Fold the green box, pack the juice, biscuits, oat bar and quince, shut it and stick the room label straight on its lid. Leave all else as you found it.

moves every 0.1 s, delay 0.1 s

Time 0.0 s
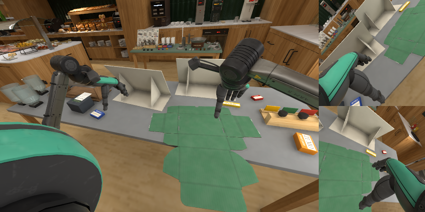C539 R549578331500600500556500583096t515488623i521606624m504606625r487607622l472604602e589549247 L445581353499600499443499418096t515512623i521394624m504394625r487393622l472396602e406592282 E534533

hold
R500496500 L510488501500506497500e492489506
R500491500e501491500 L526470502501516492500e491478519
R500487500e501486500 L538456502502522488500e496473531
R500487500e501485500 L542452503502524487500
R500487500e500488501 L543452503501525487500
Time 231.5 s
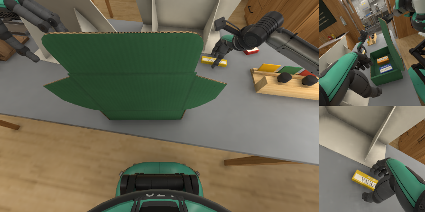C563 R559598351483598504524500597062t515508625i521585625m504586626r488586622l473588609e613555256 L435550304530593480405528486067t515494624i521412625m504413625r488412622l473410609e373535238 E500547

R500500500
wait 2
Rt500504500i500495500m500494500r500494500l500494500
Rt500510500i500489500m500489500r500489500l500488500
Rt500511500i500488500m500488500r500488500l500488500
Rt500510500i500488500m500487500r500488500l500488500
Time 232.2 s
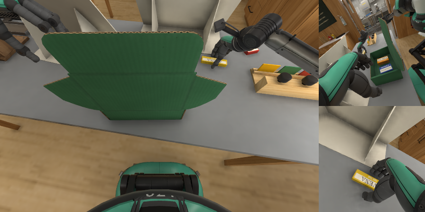C563 R559598351483598504524500597048t515514625i521578626m504578626r488578622l473579609e613555256 L435550304530593480405528486067t515494624i521412625m504413625r488412622l473410609e373535238 E500547

Rt500510500i500488500m500488500r500488500l500489500
Rt500510500i500494500m500494500r500495500l500495500
Rt500504500i500495500m500496500r500496500l500496500
R500500500t500504499i500498499m500498499r500494500l500495500
Rt500509497i500494498m500496498
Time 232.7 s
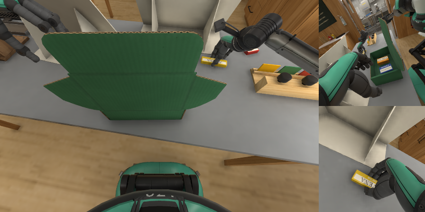C563 R559598351483598504524500597029t515523625i521567626m504567626r488567622l473567609e613555256 L435550304530593480405528486067t515494624i521412625m504413625r488412622l473410609e373535238 E500547

Rt501515496i500493498m500495498r500498499
Rt500516496i500493498r500497499
Rt500516496i500492498l500498500
Rm500495499r500498499
hold
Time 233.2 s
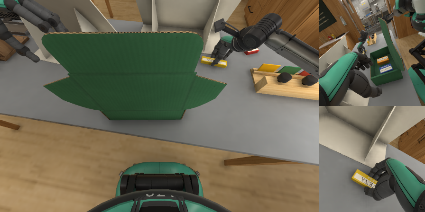C563 R559598352483598504524500597027t516524624i521566625m504565626r487564622l473561609e613555256 L435550304530593480405528486067t515494624i521412625m504413625r488412622l473410609e373535238 E500547

hold
hold
R500472500e502489503
R499445499500499500500e503481506
R498428494501494501500
R496433487501488502500
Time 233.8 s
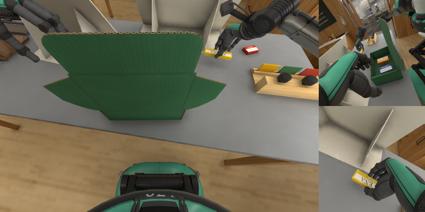C563 R559581351483598504521500598027t516524624i521566625m504565626r487565622l473561609e614549257 L435550304530593480405528486067t515494624i521412625m504413625r488412622l473410609e373535238 E500547

R494439481503480503500t499515496
R491449475503473504500
R490462471504469504500
R489474470504468505500
R489484470504468505500
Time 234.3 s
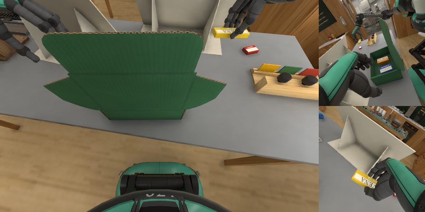C563 R554558338476597501477493597027t516524624i521566625m504565626r487565622l473561609e620543250 L435550304530593480405528486067t515494624i521412625m504413625r488412622l473410609e373535238 E500547

R489488471504468505500
R489491471504468505500
R489493471503468505500e503499493
R488495471503467505500
R488496471504467505500
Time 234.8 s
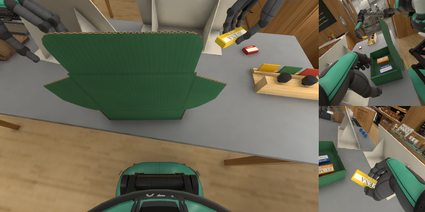C563 R548553323470595492429484569027t516524624i521566625m504565626r487565622l473561609e622542245 L435550304530593480405528486067t515494624i521412625m504413625r488412622l473410609e373535238 E500547

R488497471504468505500
R488496471503468505500t498515497m501495498
R488496471503467505500
R489496472503469505500
R493497482502480503500
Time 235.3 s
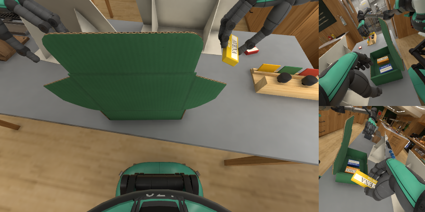C563 R542551308470594481406473520027t515523624i521565625m504565626r487565622l473561609e619547250 L435550304530593480405528486067t515494624i521412625m504413625r488412622l473410609e373535238 E500547

R497499493
hold
hold
hold
hold
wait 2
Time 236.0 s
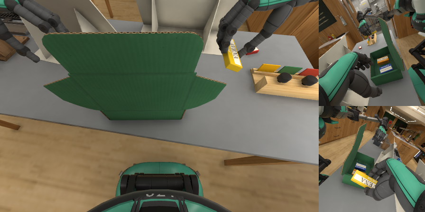C563 R541551306470593480405472513027t515523625i521565625m504565626r487565622l473561609e618548251 L435550304530593480405528486067t515494624i521412625m504413625r488412622l473410609e373535238 E500547

R474513496501498496500e492503513
R448526493501495491500e482509527
R433532491502494488500
R433531491503495488500
R434532491503495488500t500516496i499493498r501498499
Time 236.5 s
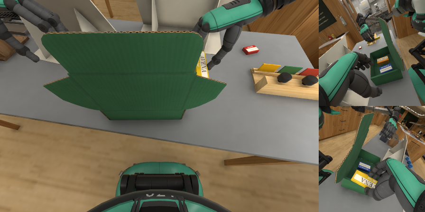C563 R519562303486597480401487506027t515523625i521565625m504565626r487565622l473561609e608552264 L435550304530593480405528486067t515494624i521412625m504413625r488412622l473410609e373535238 E500547

R438533491503495489500
R452540493502496492500
R469545495502498495500e481513509
R486543497
R496535499501500499500
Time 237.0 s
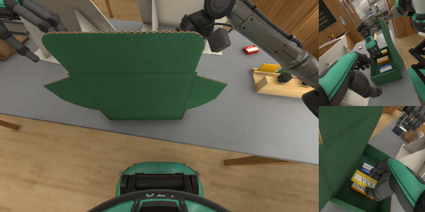C563 R499582300500598482400500500027t515523624i521565625m504565626r488565621l473561609e594558274 L435550304530593480405528486067t515494624i521412625m504413625r488412622l473410609e373535238 E500547

R500525499
R500517500
R500509500
R500503500
hold
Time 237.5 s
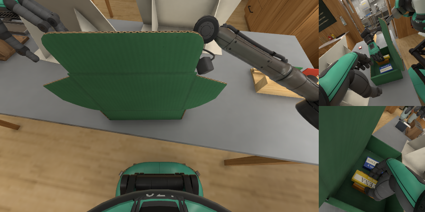C563 R499590300500598482400500500027t515523624i521565625m504565626r488565621l473561609e594561273 L435550304530593480405528486067t515494624i521412625m504413625r488412622l473410609e373535238 E500547

hold
hold
Rt501515496r500499500
hold
R500499500
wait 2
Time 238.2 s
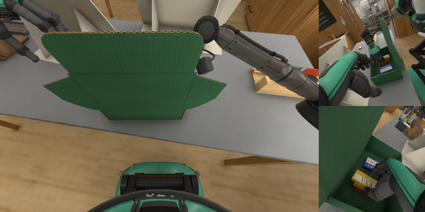C563 R499590300500598482400500500027t515523624i521566625m504565626r488565622l473561609e594561273 L435550304530593480405528486067t515494624i521412625m504413625r488412622l473410609e373535238 E500547

Rt500508499i500496499m500498499
R500499499t500500501i500499500m500499500r500499500
Rt500499500i500501500m500501500r500501500l500501500
Rt500499499i500502500m500502500r500502500l500502500
Rt500499499i500503500m500503500r500503500l500503500
Rt500498500i500503500m500503500r500504500l500504500
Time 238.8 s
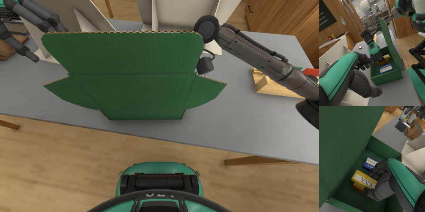C563 R498590300500598482400500500031t515521624i521568625m504567626r488567622l473563609e594561273 L435550304530593480405528486067t515494624i521412625m504413625r488412622l473410609e373535238 E500547

Rt500494500i500508500m500509500r500510500l500511500
Rt500496500l500512500
Rt500498500l500511500
hold
R500494500
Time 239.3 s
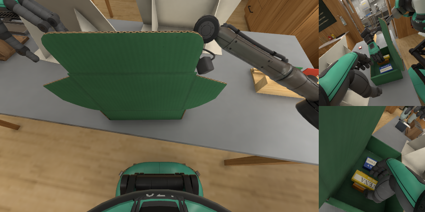C563 R499590300500598482400500500044t515517624i521576625m504576626r488577622l473577609e594561273 L435550304530593480405528486067t515494624i521412625m504413625r488412622l473410609e373535238 E500547

R500485500
R503468500500500501500
R509450501500501502500
R525443504499502505500
R546452506498504508500e533483480
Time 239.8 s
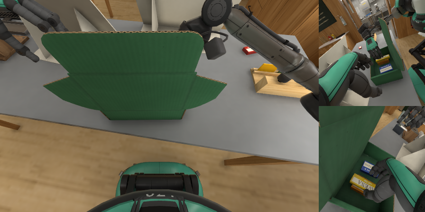C563 R501575301498598483400498500044t515517624i521576625m504577626r488577622l473578609e597555274 L435550304530593480405528486067t515494624i521412625m504413625r488412622l473410609e373535238 E500547

R561462508497505511500e543487466
R567467509497505512500e542488460
R568468509497505512500
R567468509497505512500
R553474507498504510500
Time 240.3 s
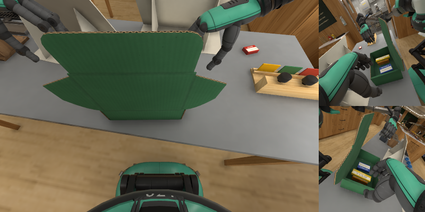C563 R531555305477595480403479509044t515517624i521576625m504577626r488577622l473578609e616549255 L435550304530593480405528486067t515494624i521412625m504413625r488412622l473410609e373535238 E500547

R528487503
R508497501499501501500
hold
hold
hold
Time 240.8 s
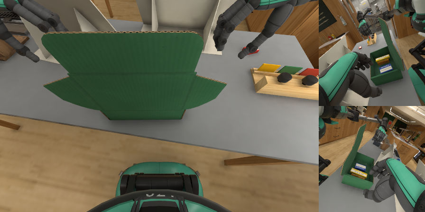C563 R541550306470593480405472513044t515517624i521576625m504577626r488577622l473578609e618547251 L435550304530593480405528486067t515494624i521412625m504413625r488412622l473410609e373535238 E500547

hold
R500501500
R500501500
hold
hold
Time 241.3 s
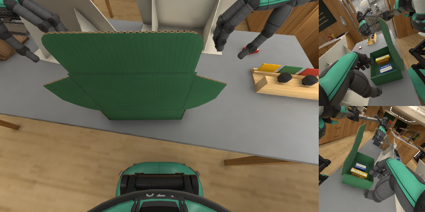C563 R541551306470593480405472513044t515517624i521576625m504577626r488577622l473578609e618547251 L435550304530593480405528486067t515494624i521412625m504413625r488412622l473410609e373535238 E500547

R518501516499508498500t500498500i500503500m500502500r500502500l499503500
R536501533498517496500t500492500i500508500m500508500r500508500l499509500
R545502542497522495500t500487500i500513500m500513499r500513500l500511500
R545502541497522495500t500484500i500516500m500516499r500516500l501512498
R545502542498522494500t500486500i500513500m500513500r500513500l501509497
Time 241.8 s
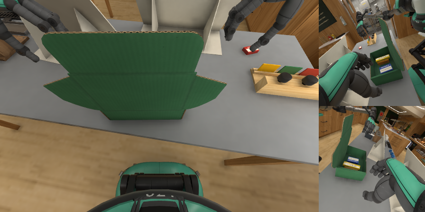C563 R555551319470594483409478535064t515507624i521587626m504587625r488587622l472589609e619545250 L435550304530593480405528486067t515494624i521412625m504413625r488412622l473410609e373535238 E500547

R544502542498522494500i500508500l500507497e499491506
R544502542498523494500
R545502542498523494500
R544504542498522494500l499503499
R543507542498522494500
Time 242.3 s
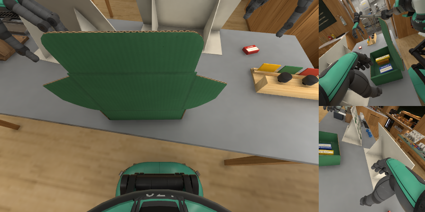C563 R576552338474596489425487565086t515496624i521597626m504597626r488597622l473595607e618542254 L435550304530593480405528486067t515494624i521412625m504413625r488412622l473410609e373535238 E500547

R542512541498521494500
R541518539498521495500
R538527537499519495500
R535534535499518495500
R531541531499516495500
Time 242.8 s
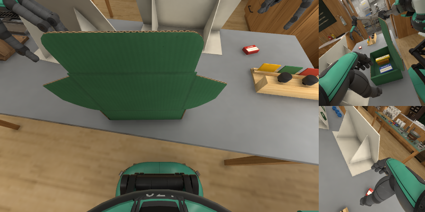C563 R599562360479598493455497589086t515496624i521597626m504597626r488597622l472598606e610541265 L435550304530593480405528486067t515494624i521412625m504413625r488412622l473410609e373535238 E500547

R527542527499514495500
R517529517500509496500
R507511507
R501501501501501499500
hold
